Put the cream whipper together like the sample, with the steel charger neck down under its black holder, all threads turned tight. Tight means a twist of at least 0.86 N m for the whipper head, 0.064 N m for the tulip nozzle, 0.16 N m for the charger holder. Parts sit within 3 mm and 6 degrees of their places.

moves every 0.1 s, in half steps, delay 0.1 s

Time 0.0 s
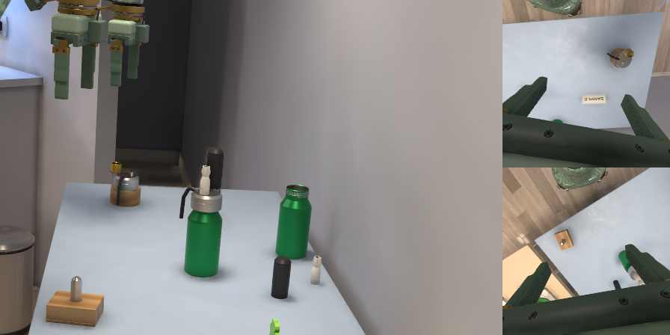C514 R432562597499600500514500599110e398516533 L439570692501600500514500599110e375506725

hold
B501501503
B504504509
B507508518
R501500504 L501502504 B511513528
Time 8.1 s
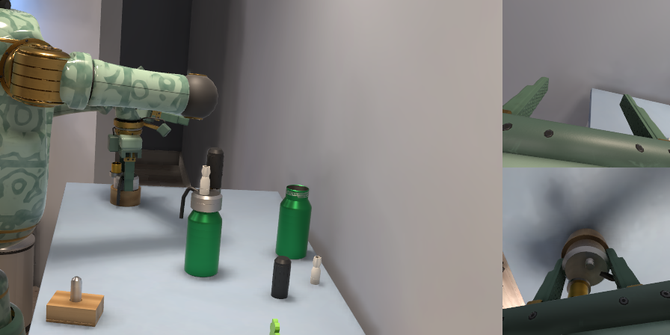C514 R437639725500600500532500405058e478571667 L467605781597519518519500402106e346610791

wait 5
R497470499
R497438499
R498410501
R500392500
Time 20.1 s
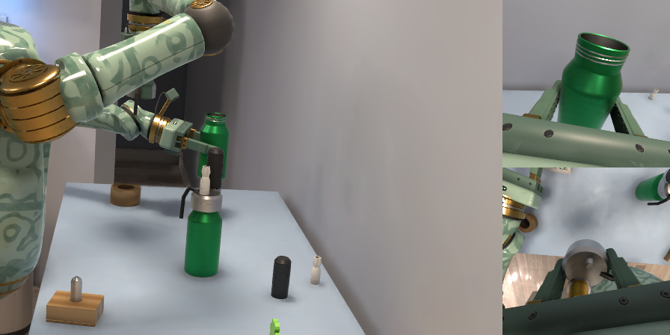C514 R450574669499600500546500411058e485530606 L493607711598519490490500401065e369595732

R510394530501484497500 L466504429500548500500
R519412525501484497500 L465508432500548500500
R527440518502484499500 L463510432500548500500
R533498504500484500500 L465512432501548502500
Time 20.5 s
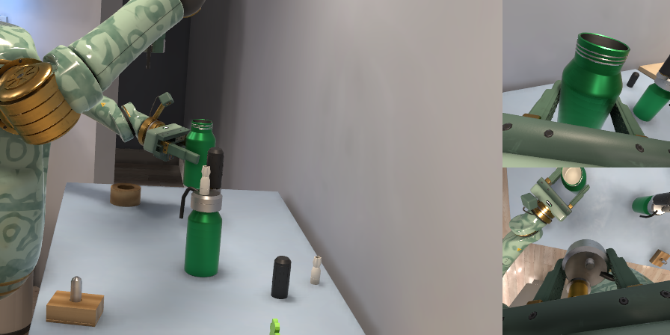C514 R453550677500600500557500418058e472516609 L485608693586518452451500413065e371577737

R536554488500484500500 L465516432501548502500
R533590479500484500500 L464518434500550500500e550470486
R526604477500484500500 L464520436500550500500e553480481
R520608477499484498500 L463524438502548499500e553494476
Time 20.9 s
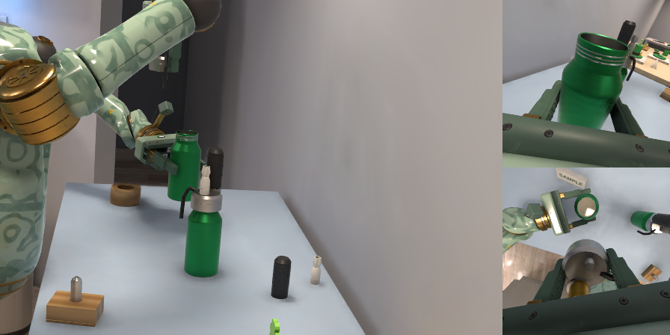C514 R461563674500600500567500426058e478521606 L477612678562519424423500437065e380567736

R517608475500484500500e551570481 L461530439502548499500
R517608475500484500500 L465538446500546500500e553528470
R517604475500484500500 L474546458500542500500e548542467
R515588480500488500500 L483552474500528500500
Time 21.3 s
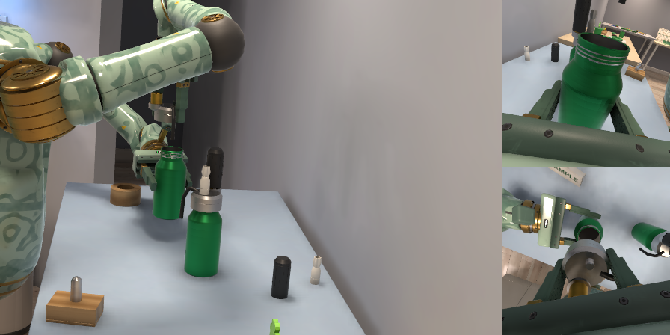C514 R465588669500600500576500435058e490536602 L470620666532519407405500468065e392569730

R513562487500492500500 L492548488500514500500
R506532494 L494538496
L497528499e499532492
L500514500
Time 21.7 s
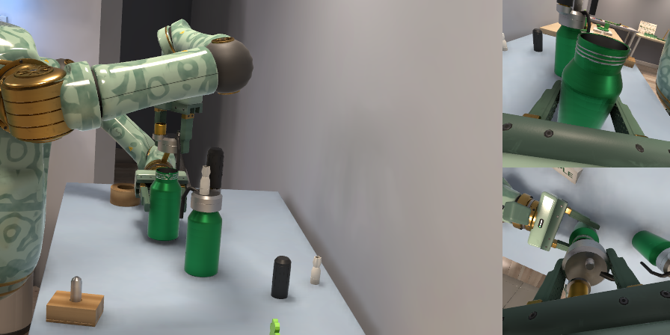C514 R468600667500600500579500439058e494545599 L468631663522519404402500478065e397577725

hold
hold
hold
R496514499
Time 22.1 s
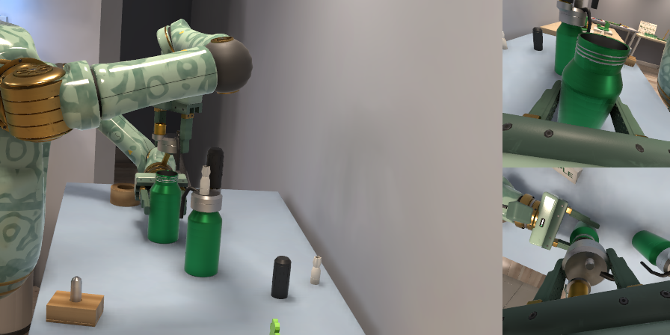C514 R468600667500600500579500439058e494545599 L468631663522519404403500478065e397580724

R494532500
R494538500
R493536498
R495530497
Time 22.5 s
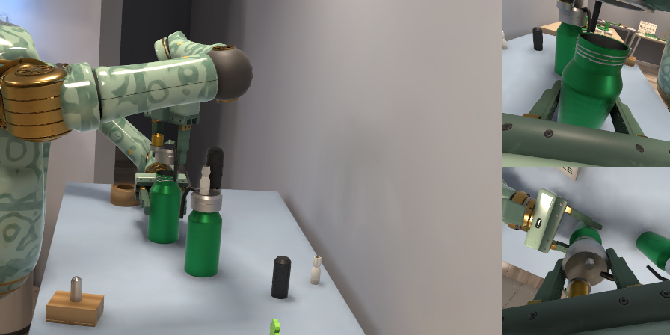C514 R467606667500600500579500439058e494548600 L468631663522519404403500478065e397580724

R497524499
R498518501
R500516500
R500516500
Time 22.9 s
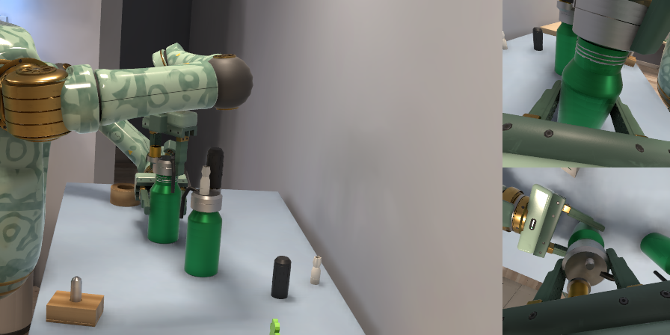C514 R466612667500600500579500439058e495552600 L468631663522519404403500478065e397580724

R500514500
R500508500
hold
R499506498499500498500
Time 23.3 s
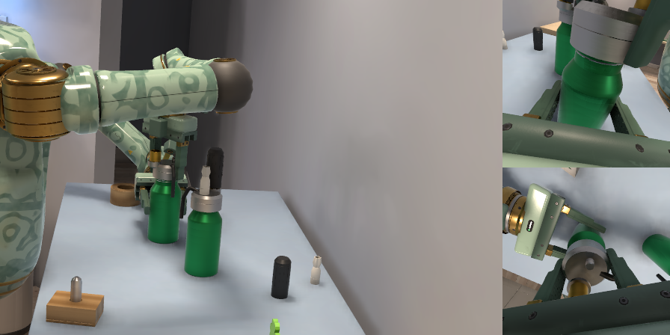C514 R466614667500600500579500439058e495554600 L468631663522519404403500478065e397580724

hold
hold
R499506498499542498500 L500502500500490500500
R499506498500584500500 L503502501500480500500
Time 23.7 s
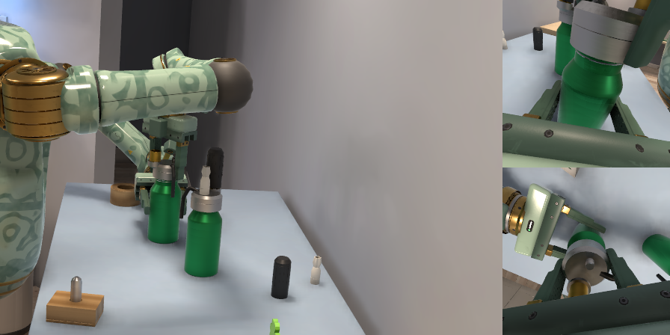C514 R466614667500600500576500436058e495554600 L468631663523519404403500477065e397580724

R499504498500598500500 L503502501500476500500
R499504498500600500500 L503502501502476499500
R500504500500600500500 L503502501502476499500
R500504500501600502500 L503502501500476500500
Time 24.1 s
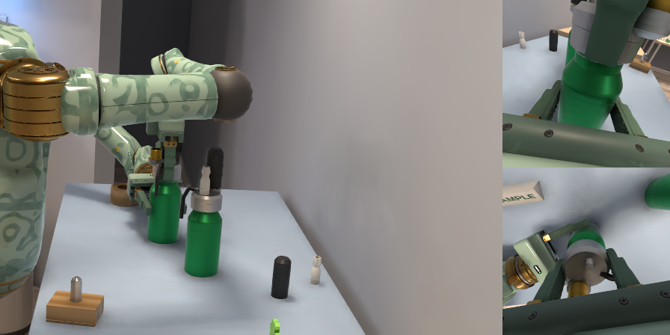C514 R466614667500600500523500403058e495557600 L469631664537519409407500463065e390581728

R500502500501598502500 L501502502500478500500
R499502498503600501500 L501502502500476500500
R500502500503600501500 L501502502500476500500
R502502499503600501500e499534503 L501502502500476500500
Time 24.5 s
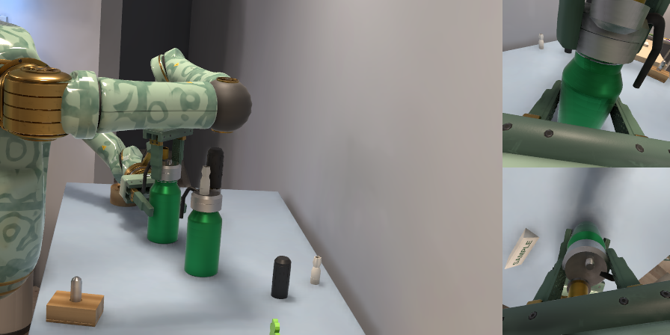C514 R466615667500600500441500419058e495562601 L469631664554519418416500445065e383583731

R502500499502600499500 L503502503500478500500
R502500499502592499500 L503502501500478500500
R502500499502556499500 L501502502
R500500500502520499500 L498502501500494500500
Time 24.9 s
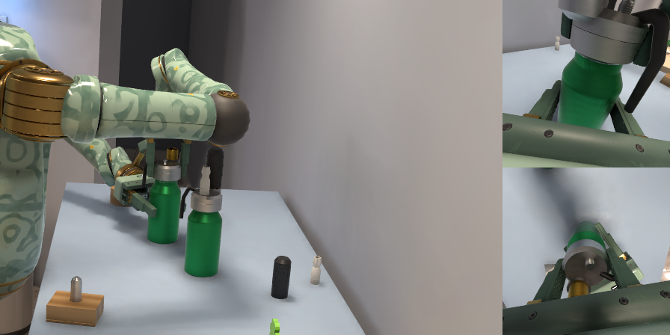C514 R466615667500600499403500475058e495568601 L470631664566518427426500433065e376589732

hold
hold
R502500499502500499540
R502500499502500499540
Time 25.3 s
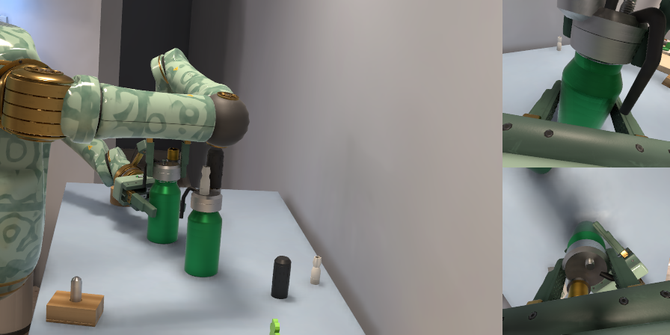C514 R466615667500600499402500478058e494569601 L470631664567518428427500432065e375590732

R500500500502500499540
R498500501502500499512
R500498500500492500500
R500490500500450500500 L500502500503504501500
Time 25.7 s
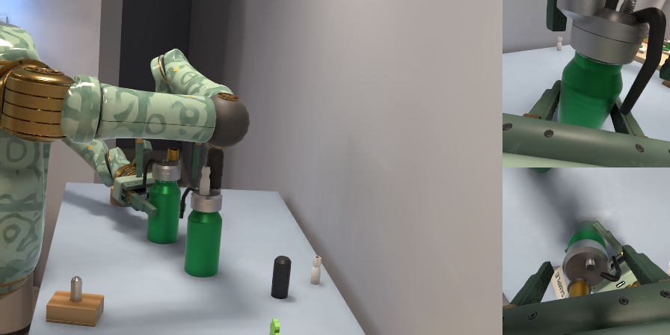C514 R466615667500600500402500479102e495569601 L470631664567518428427500432065e375590732

R500482500500406500500 L498502501503508501500
R499480498500386500500 L497502499501508502500
R499482498499384498500 L497502499500508500500e516484499
R497482499499384498500 L497502499500508500500
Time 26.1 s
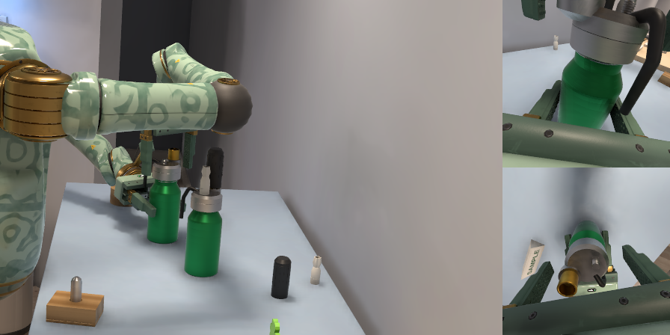C514 R466611667500600500440500420102e495562601 L470631664563519425423500436065e377588732

R498482501498384501500 L499502498503508501500
R500488500498384501500 L499502498503510501500
R500496500499382498500 L497502499500510500500
R499500498499384498500 L497502499500508500500
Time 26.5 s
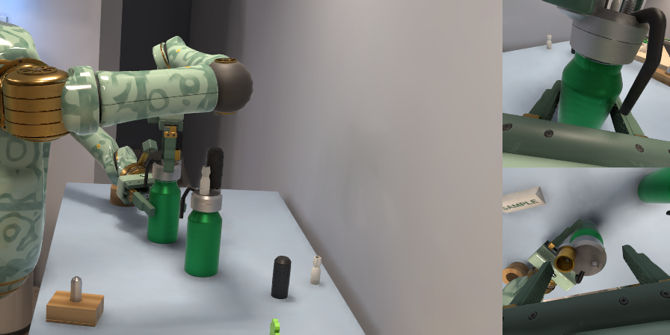C514 R466609667500600500515500401102e495554600 L470631664558519421420500441065e380584732

R497498499500384500500e499488498 L499502498500508500500
R500498500500384500500 L499502498502510499500
R502500499500384500500 L499502498503510501500
R500500500500384500500 L499502498502508499500
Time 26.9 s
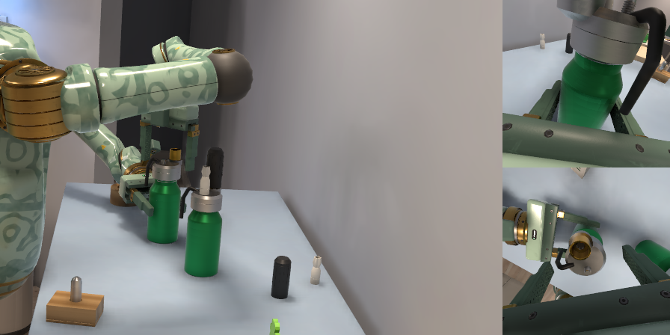C514 R466609667500600500592500460102e494550600 L469631664552519417415500447065e383583731

R498498501499384498500 L497502499500508500500
R497498499499384498500 L497502499500508500500
R499498498497382499500 L499502498502508499500
R500500500498384501500 L499502498502508499500
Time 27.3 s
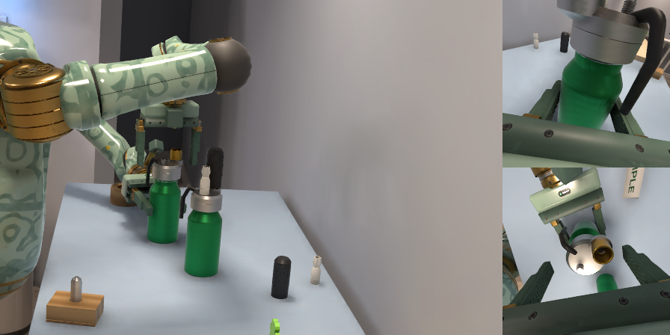C514 R466609667501600500588500547102e493545600 L469631664547518414412500452065e385582731

R501500502500384500500 L499502498502510499500
R500500500500384500500 L497502499500510500500
R499498498500384500500 L497502499500508500500
R499498498499384498500 L497502499502508499500
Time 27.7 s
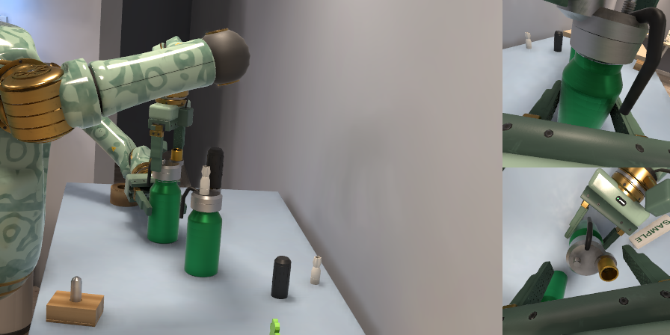C514 R466609667500600500518500598102e492542600 L469631664541518411409500458065e388581729

R500498500499382498500 L499502498502510499500
R500498500497384499500 L499502498502510499500
R500500500497384499500 L499502498502508499500
R500500500500384500500 L497502499502508499500
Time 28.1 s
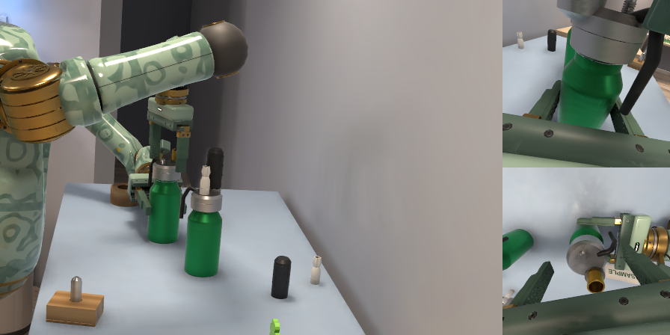C514 R466609667501600500434500576102e491539600 L469631664534519408406500465065e391581728

R499502498500392500500 L497502499502508499500
R499522498499432498500
R498540501500476500460
R498530501500498500460
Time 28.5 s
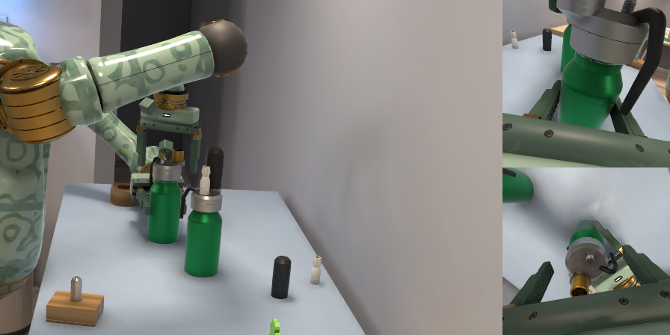C514 R466611667500600500403500523102e491538601 L468631664531519407405500469065e393580727

R500510500500502500460
R499500498500500500460
R499498498500500500460
R499498498500500500490
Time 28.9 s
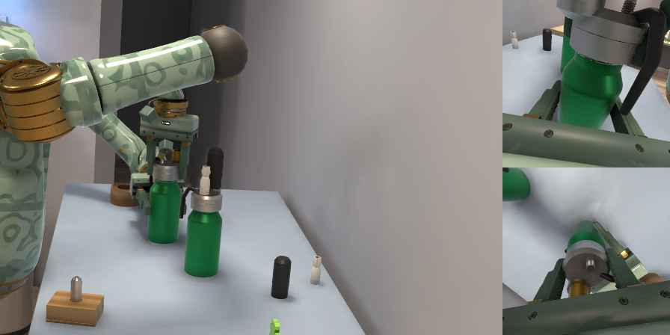C514 R466615667500600500402500521058e491540601 L468631664531519407405500469065e393580727

R499498498500510500490
R500498500500550500490 L500502500500496500500
R500498500500594500500 L500502500500492500500
R500498500500614500500e504516501 L500502500500492500500
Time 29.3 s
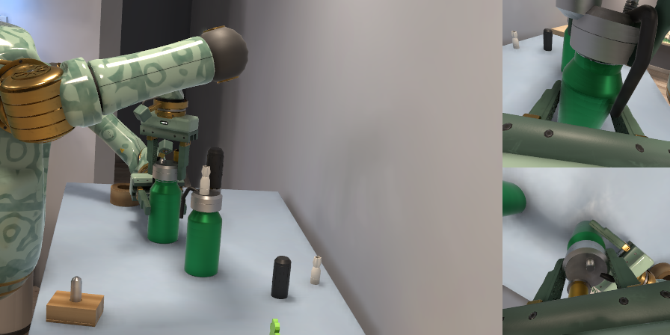C514 R466615667500600500407500537058e492541602 L468631664531519407405500468065e393580727

R499498498501618502500 L500502500500492500500
R499498498503618501500 L500502500500490500500
R499498498503616501500 L500502500500490500500
R500498500503616501500 L500502500500490500500
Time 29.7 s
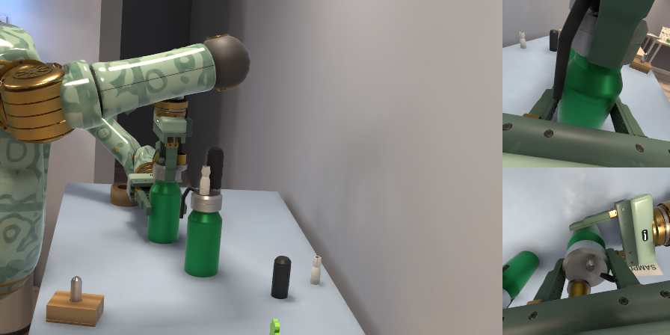C514 R466615667500600500481500598058e493544601 L469631664538519409408500462065e390581729

R500498500503616501500 L501502502500490500500
R500498500502618499500 L501502502500490500500e491498505
R500500500502618499500 L501502502500490500500e490500503
R500500500502616499500 L500502500502490499500
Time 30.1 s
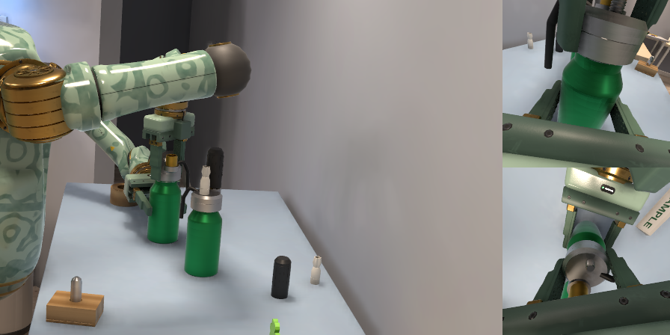C514 R466615667500600499565501576058e493547601 L469631664544518412410500456065e388581730

R500500500502616499500e507526496 L500502500501490502500
R500500500502618499500 L500502500501490502500
R502500499502618499500 L500502500501490502500
R502500499501616497500 L502502499501490502500
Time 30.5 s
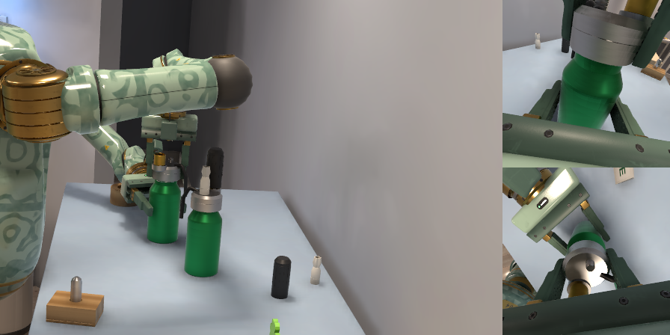C514 R466615667499600499600501496058e494552601 L469631664550519415414500449065e385582731

R500500500501618497500 L500502500500490500500
R500500500501618497500 L500502500500490500500
R500500500501616497500 L500502500501490502500
R502500499501616497500 L500502500501490502500
